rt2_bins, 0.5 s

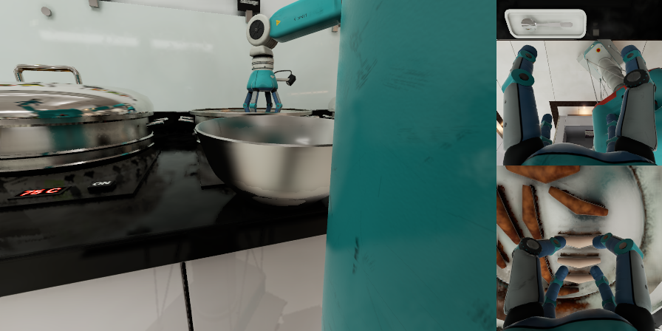R 382 -609 944, 0 0 -100, 0 100 0, 51, tips 0 -32 123, 32 0 123, 0 32 123, -32 0 123. L 419 -1 1174, 0 0 -100, 0 -100 0, 126, tips 0 73 123, 73 0 123, 0 -73 123, -73 0 123. Camera 124 -81 992, 47 -82 -31, -87 -50 0

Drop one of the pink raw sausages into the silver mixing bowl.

0 127 129 88 128 128 128 171 128 131 128 124 128 128 128 124 128 132 128 128 128 128 128 128 128 128 0 128 128 128 128 128 128 128 128 128 128 128 128
